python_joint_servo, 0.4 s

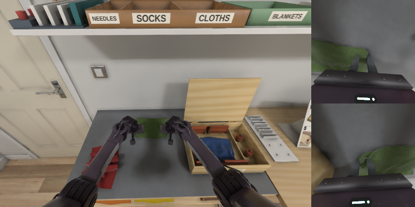R joints 33 3 -28 52 -21 -58 47, 652 -82 817, 38 6 -92, 0 100 6, 22. L joints 29 3 -17 56 -15 -60 32, 652 125 817, 37 -6 -93, 0 100 -6, 23. Torso joints 829. Base. Head 0 42. Camera 140 0 1547, 74 0 -67, 0 -100 0
right.servo_j([0.583, 0.055, -0.494, 0.916, -0.359, -1.004, 0.813])
right.gripper.move(0.022)
left.servo_j([0.501, 0.044, -0.305, 0.985, -0.267, -1.049, 0.560])
left.gripper.move(0.023)
torso.move(0.829)
base.move(0.000, 0.000, 0.000)
head.move(-0.001, 0.734)

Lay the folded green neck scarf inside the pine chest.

right.servo_j([0.590, 0.042, -0.506, 0.900, -0.347, -1.001, 0.814])
right.gripper.move(0.015)
left.servo_j([0.504, 0.036, -0.321, 0.980, -0.252, -1.045, 0.564])
left.gripper.move(0.013)
